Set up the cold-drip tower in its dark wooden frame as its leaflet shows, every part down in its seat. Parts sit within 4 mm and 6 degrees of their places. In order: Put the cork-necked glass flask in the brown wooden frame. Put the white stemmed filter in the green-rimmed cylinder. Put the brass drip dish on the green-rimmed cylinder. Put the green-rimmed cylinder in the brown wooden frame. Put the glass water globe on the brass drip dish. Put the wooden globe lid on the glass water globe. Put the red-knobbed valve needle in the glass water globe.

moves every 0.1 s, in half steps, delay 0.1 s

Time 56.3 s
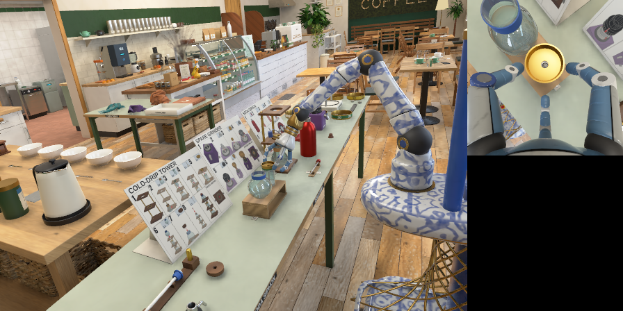C522 R528651586448582477503529596077t500453646i540523647m460523647e625551585

R492520496500500500500
hold
R500500500
Rt500503500i498499500m502498500
Rt500505500i496497500m504497500
Rt500505500m504497500
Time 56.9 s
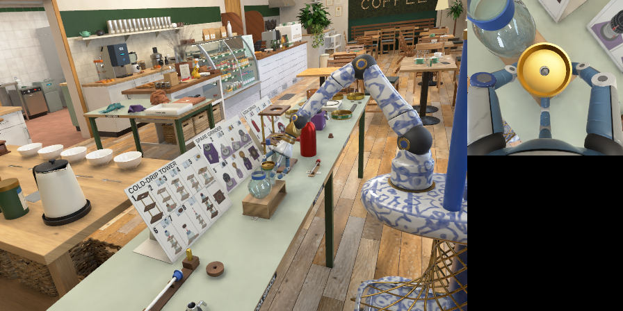C522 R525657585448582477503528596075t500455646i539523647m461523647e621554587

Rt500505500i496497500m504497500
Rt500505500i495498500m505497500
Rt500505500i495498500m505497500
Rt500499500i495498500m505497500
Ri500499500m505497500
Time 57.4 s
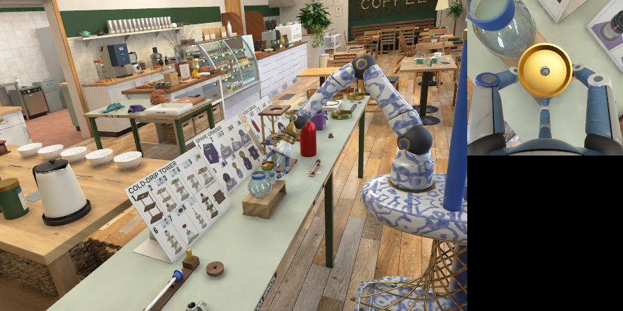C522 R525657585448582477503528596062t500461647i534520647m467519647e621554587

Rm505497500
Rm505497500
Rm505497500
Rm505497500
Rm505497500
